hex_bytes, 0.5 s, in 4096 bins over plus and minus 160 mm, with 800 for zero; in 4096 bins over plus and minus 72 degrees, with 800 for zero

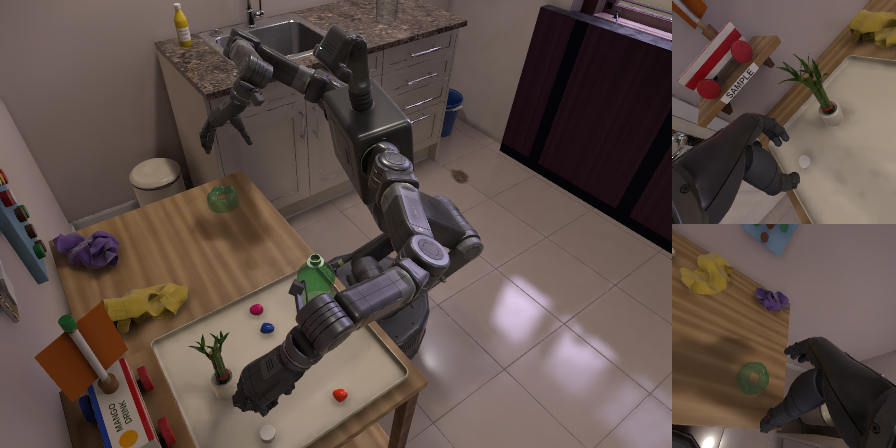R -302 721 1099, 0 100 0, -95 0 -32, 96, tips 15 -12 123, 21 106 124, 4 106 125, -13 107 122, -28 104 102. L -119 787 395, 0 100 1, 95 -1 32, 50, tips 15 -15 125, 23 -79 125, 6 -79 125, -10 -40 66, -21 -39 60. Base. Camera 921, 0 68 73, 100 0 0

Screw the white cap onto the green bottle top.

7FA805803800800800000800800800800800800800800800800800800800800800779771A4F8008008007AE800800800800800800800800800800800800800800800800800800
